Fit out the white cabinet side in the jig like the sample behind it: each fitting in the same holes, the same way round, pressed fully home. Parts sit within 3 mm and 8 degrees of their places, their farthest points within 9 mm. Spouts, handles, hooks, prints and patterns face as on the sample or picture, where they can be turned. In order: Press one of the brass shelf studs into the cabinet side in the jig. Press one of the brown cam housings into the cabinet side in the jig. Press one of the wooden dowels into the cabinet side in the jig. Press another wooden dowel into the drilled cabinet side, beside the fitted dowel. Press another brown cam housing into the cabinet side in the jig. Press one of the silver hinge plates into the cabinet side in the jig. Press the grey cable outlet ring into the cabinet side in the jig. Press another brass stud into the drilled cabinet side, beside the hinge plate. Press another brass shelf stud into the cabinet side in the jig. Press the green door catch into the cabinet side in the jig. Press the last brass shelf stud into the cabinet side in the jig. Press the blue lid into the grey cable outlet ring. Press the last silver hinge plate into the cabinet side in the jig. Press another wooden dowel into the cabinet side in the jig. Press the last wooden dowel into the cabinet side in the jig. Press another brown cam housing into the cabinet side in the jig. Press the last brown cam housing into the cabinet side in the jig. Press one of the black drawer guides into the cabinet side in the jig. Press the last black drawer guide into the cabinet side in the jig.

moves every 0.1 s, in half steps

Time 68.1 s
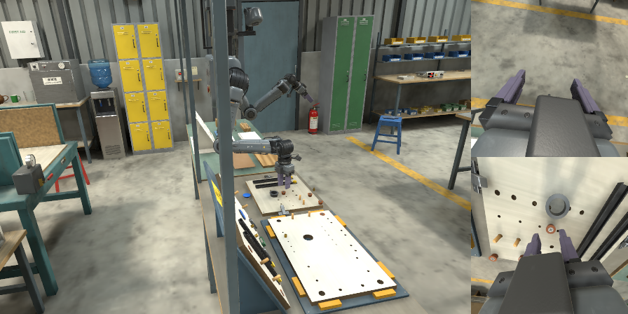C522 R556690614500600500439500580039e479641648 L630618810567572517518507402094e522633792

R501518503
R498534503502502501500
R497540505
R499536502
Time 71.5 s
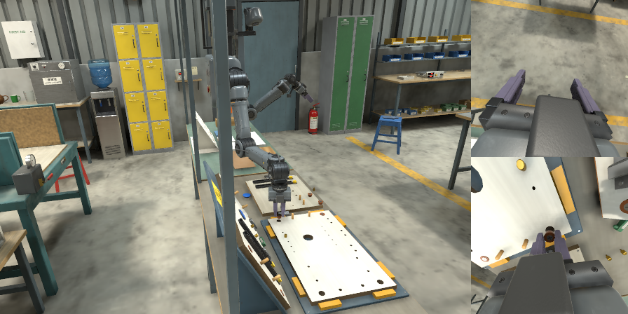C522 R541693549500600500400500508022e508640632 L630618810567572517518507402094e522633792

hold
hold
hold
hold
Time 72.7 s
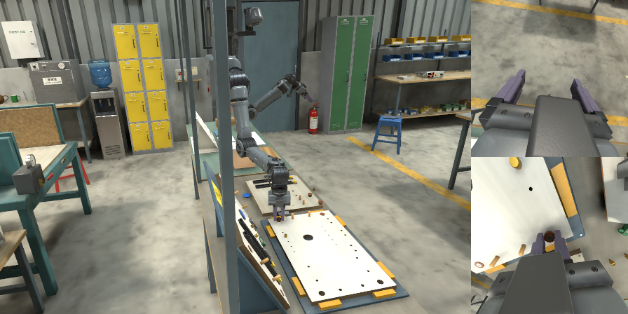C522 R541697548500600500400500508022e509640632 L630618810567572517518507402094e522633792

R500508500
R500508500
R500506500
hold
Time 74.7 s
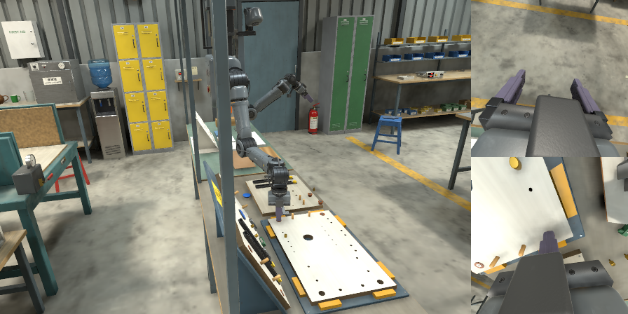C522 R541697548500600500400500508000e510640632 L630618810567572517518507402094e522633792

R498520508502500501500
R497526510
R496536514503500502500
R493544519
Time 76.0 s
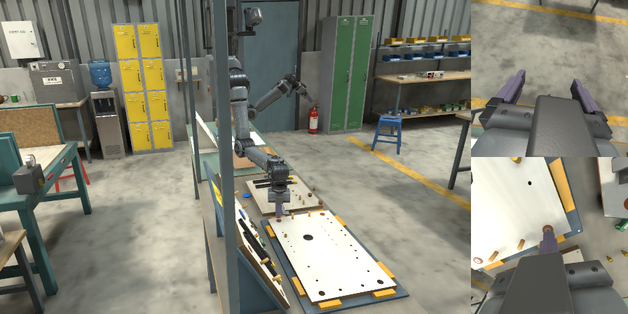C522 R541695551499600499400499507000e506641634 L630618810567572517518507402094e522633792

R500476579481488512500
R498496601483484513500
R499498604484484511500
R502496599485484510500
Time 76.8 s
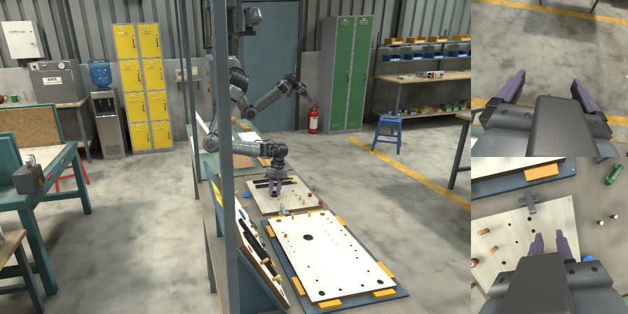C522 R541688593487595473403483486028e465634637 L630618810567572517518507402094e522633792

R504502603495482504500
R503502604497482501500
R503504604500482500500
R502506606501482498500
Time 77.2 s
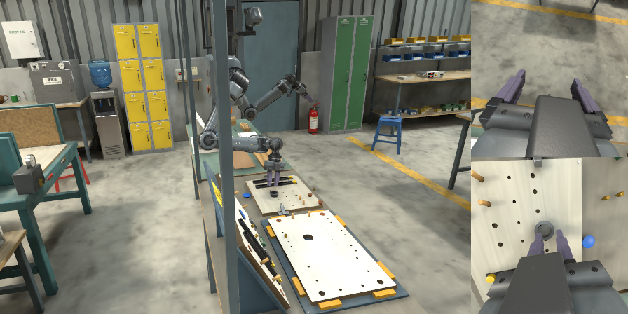C522 R541689616489594468406480473028e461625620 L630618810567572517518507402094e522633792

R505506605502482497500
R506506606504482493500
R506508606505480491500
R505508608507480492500
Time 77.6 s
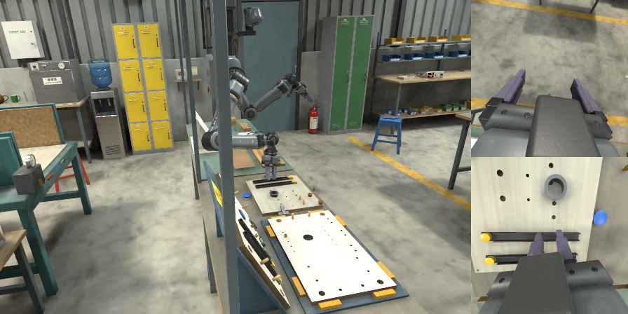C522 R542690639498595469410485460028e471621607 L630618810567572517518507402094e522633792

R506510606508482491500
R506510606508482486500
R506510599509482485500
R507510579507484488500
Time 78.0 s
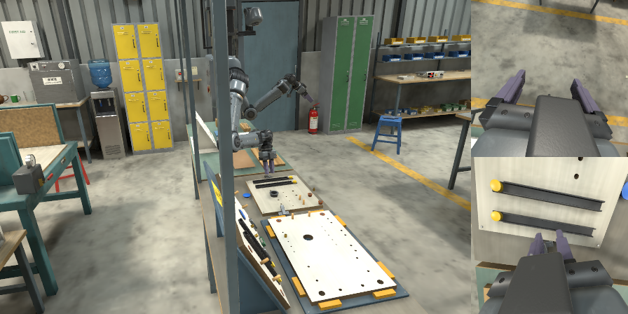C522 R543692662511596474415495447028e490623601 L630618810567572517518507402094e522633792

R505508554507490492500
R501504529505494496500
hold
R501500498500500500500
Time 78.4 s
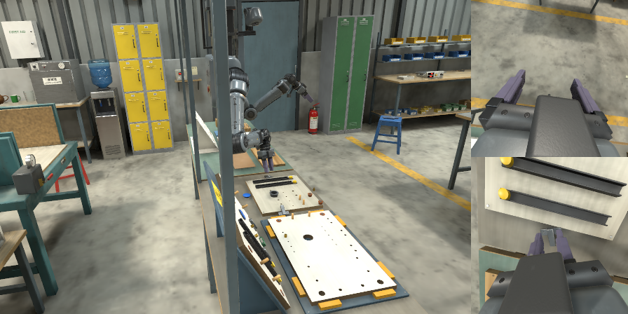C522 R543693669516596478418500442028e497624601 L630618810567572517518507402094e522633792

hold
hold
hold
R500518500
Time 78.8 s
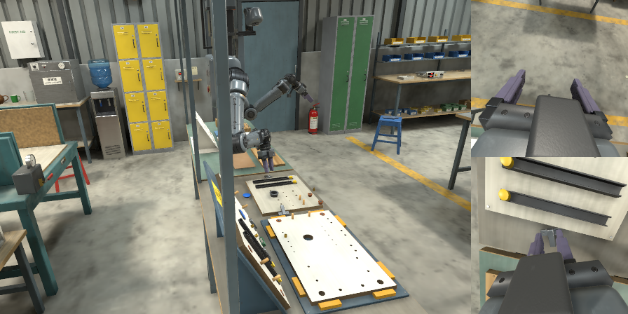C522 R543694669516596478418500443028e496624602 L630618810567572517518507402094e522633792

R500536500
R500540500
R500536500
R500522500
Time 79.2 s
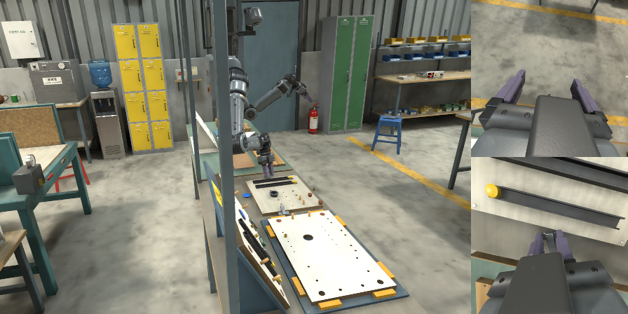C522 R543702669515596478418500443028e496625603 L630618810567572517518507402094e522633792

hold
R500506500502500501472
hold
hold
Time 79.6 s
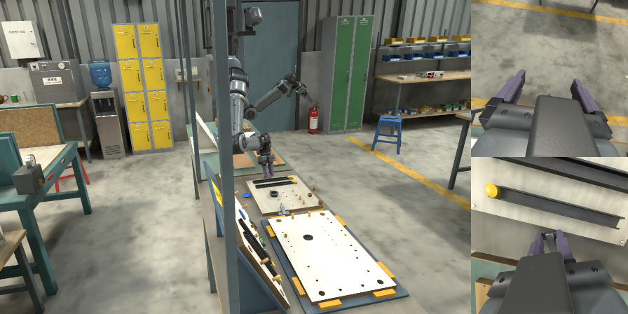C522 R543701669515596478418499443028e495626604 L630618810567572517518507402094e522633792

R500506500501500498500
hold
hold
hold
hold
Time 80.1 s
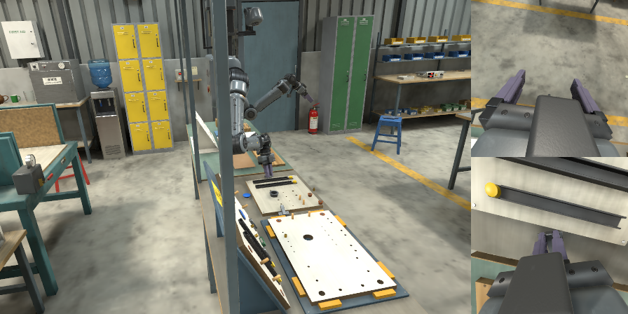C522 R544702669515596478418500443015e496626604 L630618810567572517518507402094e522633792

R499484497
R503460495
R516438481497498501500
R532432466493496500500
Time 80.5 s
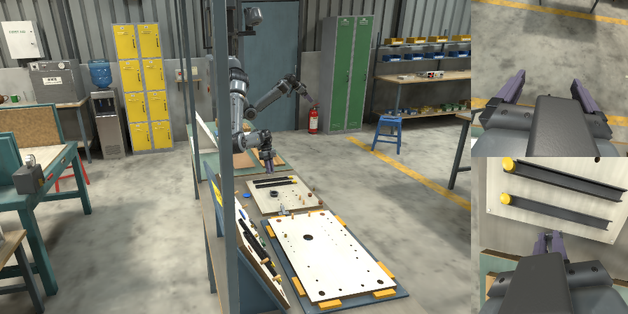C522 R546692667515596477419499442015e495624602 L630618810567572517518507402094e522633792

R553454446490492501500
R569484427486490501500
R574498419486490501500
R576500415486488501500
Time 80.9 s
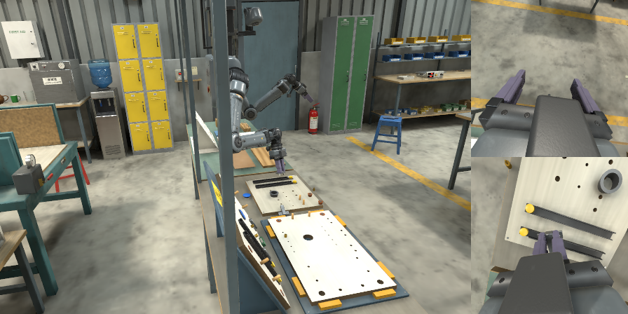C522 R559688653516594470422494437015e490625604 L630618810567572517518507402094e522633792

R572500415486488503500
R572498415488488504500
R570498414490486506500
R567498412490484506500
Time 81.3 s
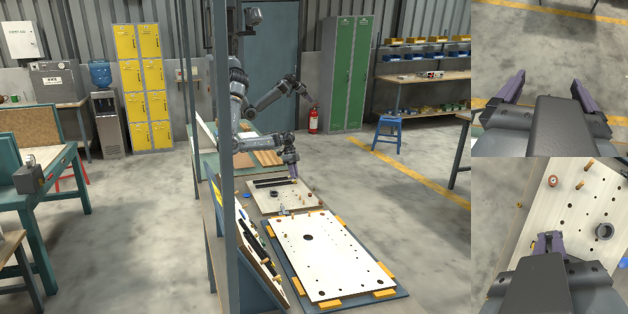C522 R574688634516592464429485431015e487630611 L630618810567572517518507402094e522633792

R563496410490484506500
R562494409491482507500
R557492408495480509500
R553492408498480511500
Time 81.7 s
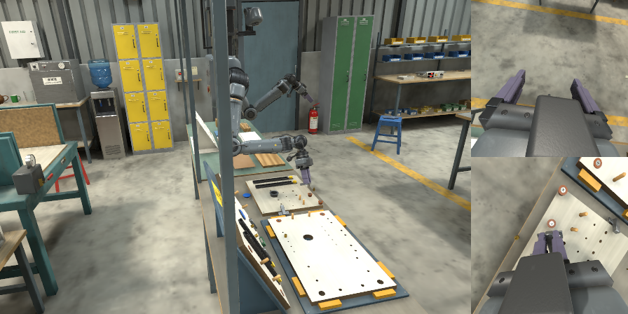C522 R588686611515591461442476422015e489635620 L630618810567572517518507402094e522633792

R549490406500478512500
R547488402500476512500
R539486400503474511500
R532486400506474513500
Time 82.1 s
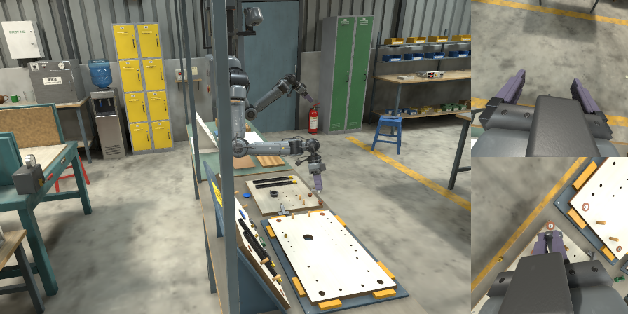C522 R597684592514593465457474413015e501640629 L630618810567572517518507402094e522633792

R524486400508472514500
R519482402510468515500
R511480407512468514500
R503480413515470514500
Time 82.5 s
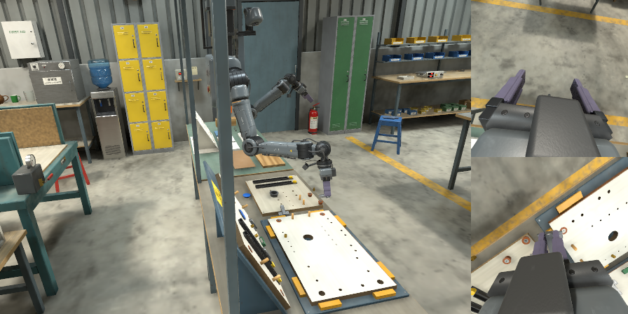C522 R601681571510596476481478404015e518638630 L630618810567572517518507402094e522633792

R497480419518470513500
R492480423518470513500
R488480426518470513500
R484480432517472510500
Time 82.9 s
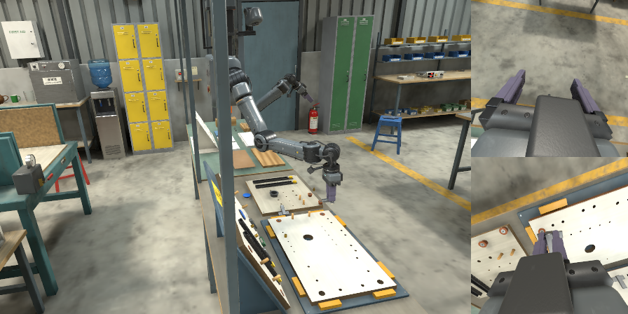C522 R599676551504600493509493401015e533628619 L630618810567572517518507402094e522633792

R487484448514478508500
R490490466510484506500
R495494485505492503500
R498498496
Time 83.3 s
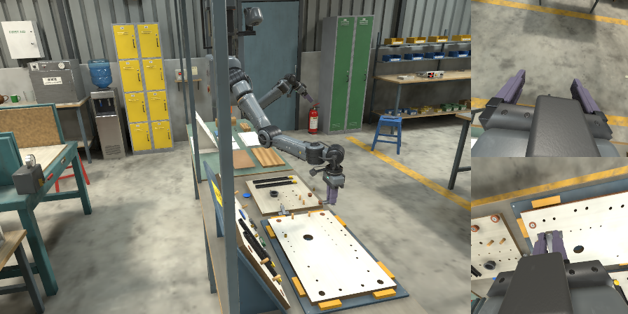C522 R597674545500600500519500402015e538620611 L630618810567572517518507402094e522633792

R500500500
hold
R501500498
R500510500e500506496 L500510500e500510500
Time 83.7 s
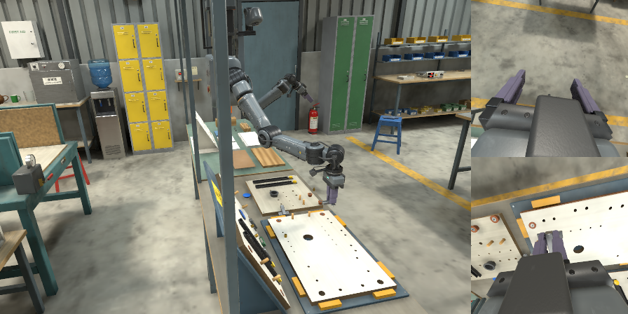C522 R597675545500600500518500402015e538620610 L630618810567572517518507402094e522633792

R500526500e500522496 L500526500e500526500
R500540500e501538498 L500542500e498540499
R500548500e500542500 L500548500e497544498
R500548500e498542499 L500550500e497544498
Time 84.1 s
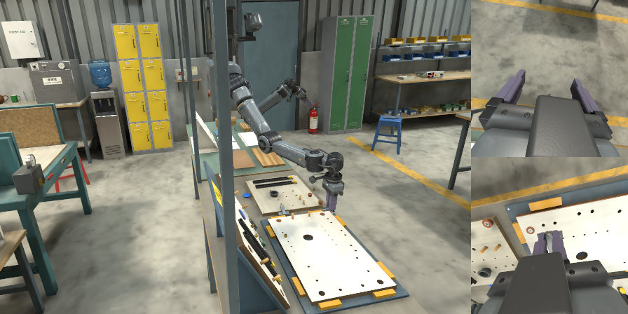C522 R597684545500600500518500402015e537627610 L630628810567572517518507402094e521641792

R500544500e500542500 L500546500e498542499
R500538500e502542501 L500540500e500540500
R500526500e503540502 L500526500e505536503
R500512500
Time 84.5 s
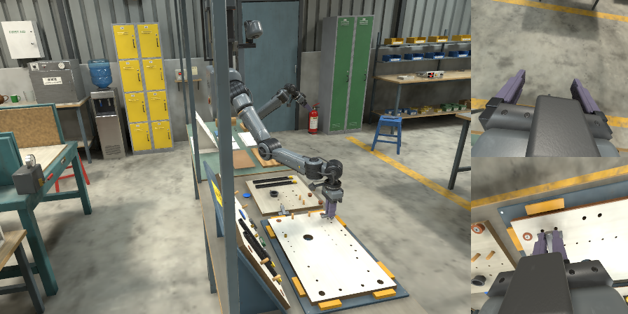C522 R597692545500600500518500402015e537636610 L630636810567572517518507402094e521650792

hold
hold
hold
hold
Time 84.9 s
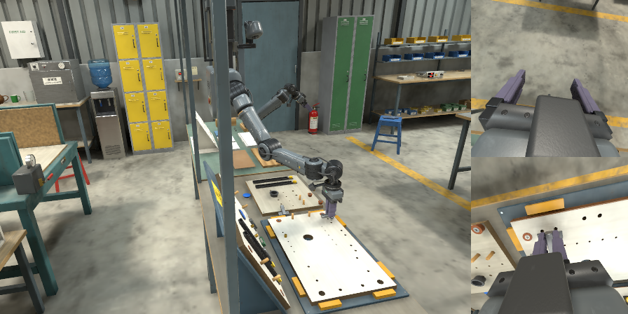C522 R597691545500600500518500402015e538636610 L630635810567572517518507402094e522650792

hold
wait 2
R501504503500498500500
R501508503501498503500
R501510503501498503500
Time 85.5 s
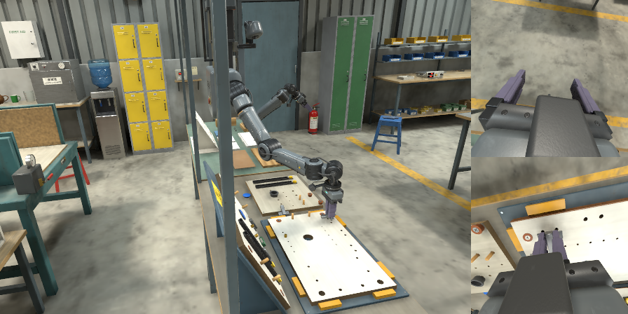C522 R597692545500600500519500402015e538636610 L630635810567572517518507402094e521650792

R502508501
R500510500
R500510500
R500512500
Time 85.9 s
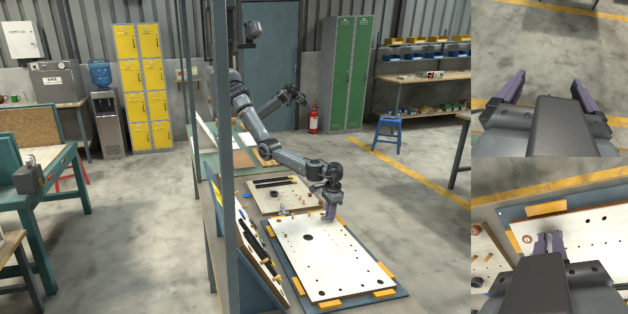C522 R597695545499600500520500402015e537636609 L630635810567572517518507402094e521650792

R499516502
R499512502
hold
R499502502
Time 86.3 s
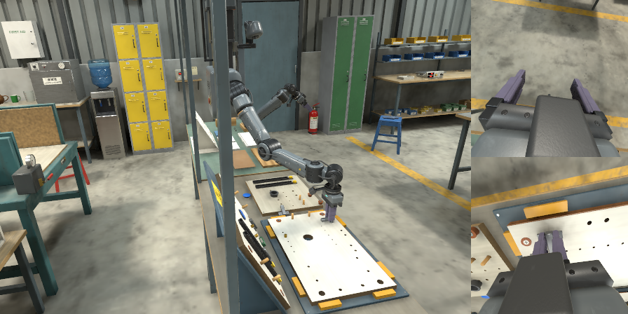C522 R597697545499600500520500402015e537636609 L630635810567572517518507402094e521650792

hold
R499504502500500500510
R498512503500500500506
R497520505502500501500
R494528510
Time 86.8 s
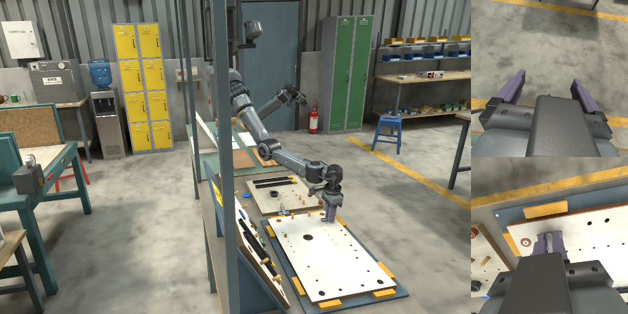C522 R597698546499600501520501402020e537636609 L630635810567572517518507402094e521650792

R492534514502500501500
R490542517503498502500
R488550521
R487552522
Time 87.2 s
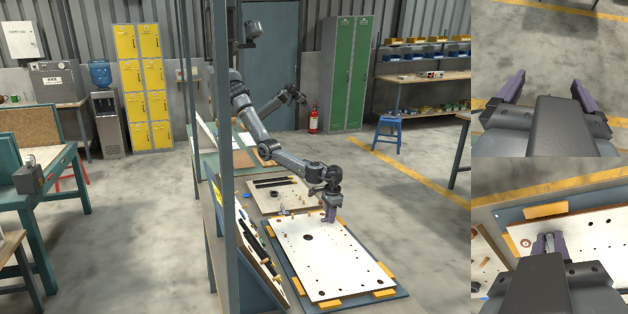C522 R597698546500600500520500402021e536637610 L631635810567572517518506402094e521650792

hold
R487552522504498505500
hold
hold
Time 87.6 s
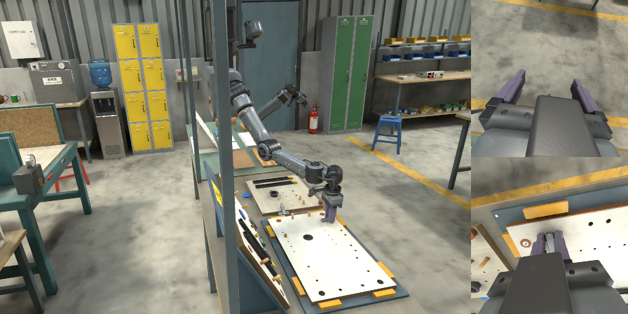C522 R597698546499600500520500402021e536637610 L631636809567572517518506402094e521650792

R491534515503500502500
R495512509502500501500
R497472505
R496434502500502500500
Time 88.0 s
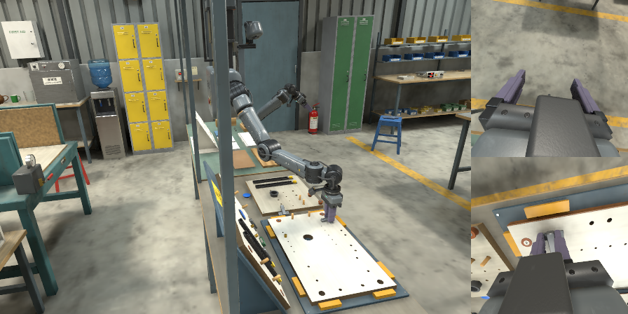C522 R597697546499600500520500402022e537637610 L630636810567572517518507402094e522650792

R496434502496512500500
R493464508494522499500
R493490508497518501500
Re504492493
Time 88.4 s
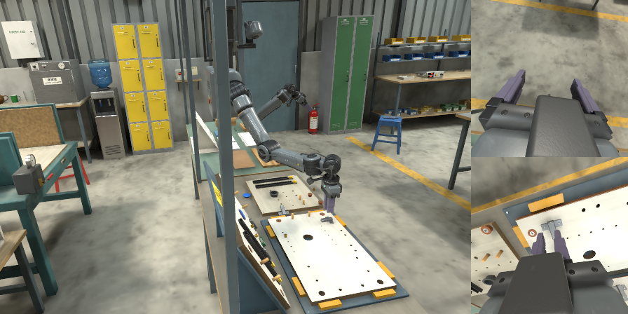C522 R595687547500600497509497400021e537639614 L630635810567572517518507402094e522650792

Re506484485
Re506484485
Re506484482
R496500502498506499540
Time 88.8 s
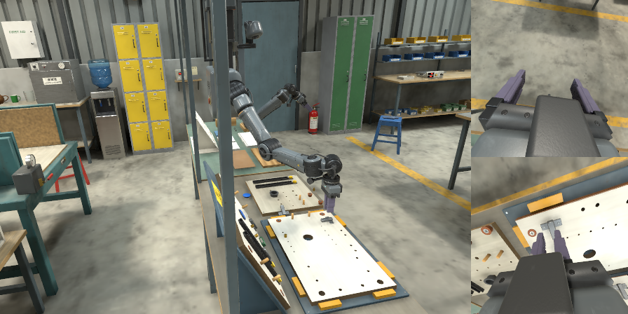C522 R596687547499600497508497400021e538636610 L630635810567572517518507402094e521650792

R492498505494520499540e494512510
R488500512491532499540
R487502513491536499540
R486500512491536499540
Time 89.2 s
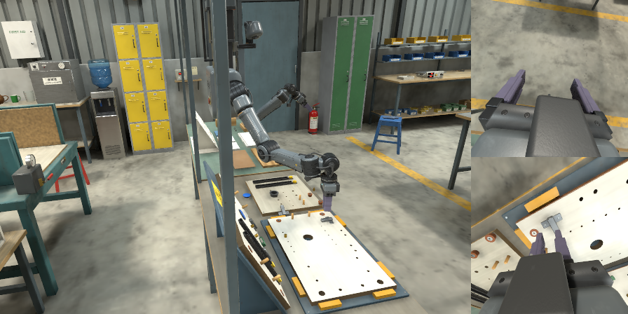C522 R593686549499600491487491401031e536641614 L630635810567572517518507402094e522650792

R486500512491536499533
R486502512489534498500
R485502514489534498500
R485502514492536498500
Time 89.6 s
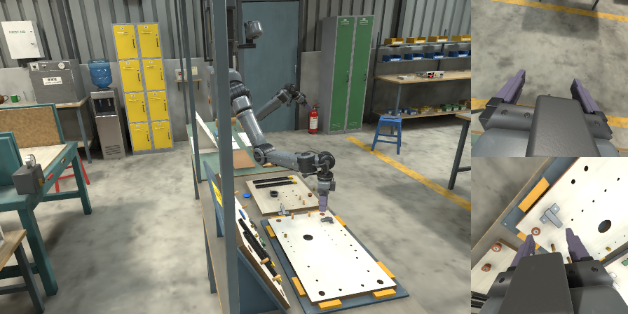C522 R590686552497599484461484409064e531646619 L630635810567572517518507402094e522650792

R486502515492536498500
R485502517490534497500
R484502516491534495500
R484502516491534495500
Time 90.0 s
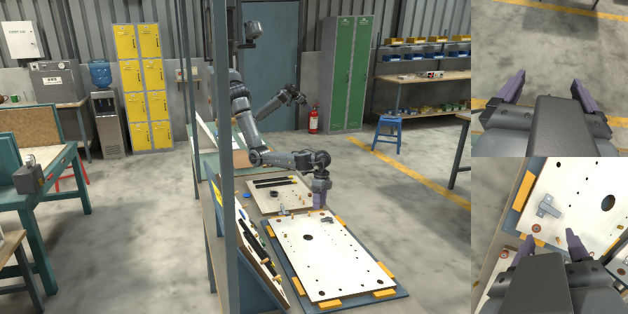C522 R587687555495598479441481422064e525650623 L630635810567572517518507402094e522650792

R484500516490536497500
R484502516491536495500
R484502516492534493500
R483502518492534493500
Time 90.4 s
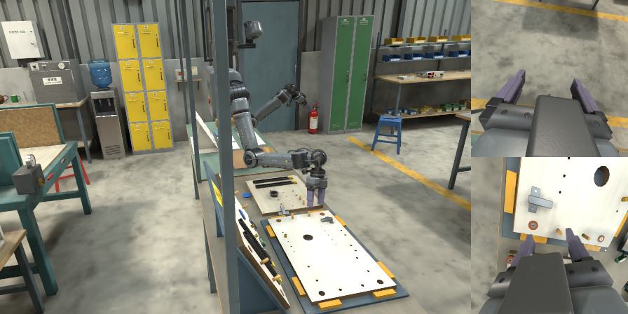C522 R583687559493596474419479445064e518653625 L630635810567572517518507402094e522650792

R482502519492534493500
R481502521492534493500
R482502519492534493500
R482502519491534492500
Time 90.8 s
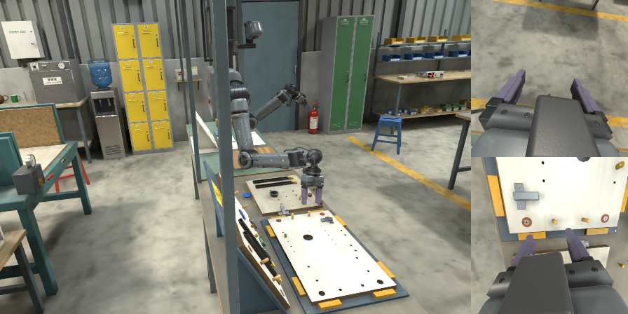C522 R580687563491595471408481467064e511655627 L630635810567572517518507402094e522650792

R481502521492534490500
R479502523493534491500
R481502524493534491500
R481500524494534490500
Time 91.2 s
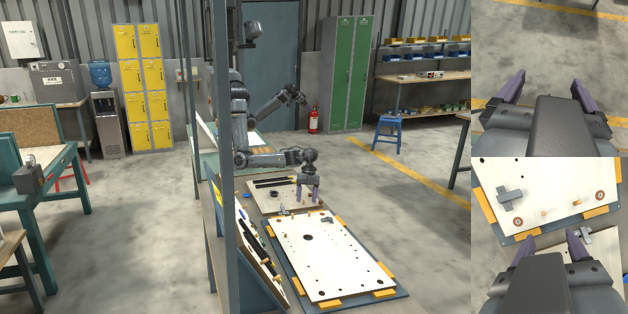C522 R575687568489594467401487497064e504656628 L630635810567572517518507402094e522650792

R478502524494534490500
R477504526494534490500
R477502526496534488500
R476502528498534487500
